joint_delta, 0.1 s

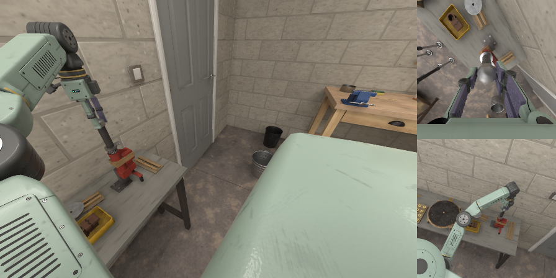R joints -8 122 91 45 66 111 -102, 805 -184 367, 0 0 -100, 88 -48 0, 36. Torso joints 603. Base. Camera 210 -70 609, 49 -65 -58, -80 -61 0

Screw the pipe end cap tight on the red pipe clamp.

R498490475504522508783491 B500500500
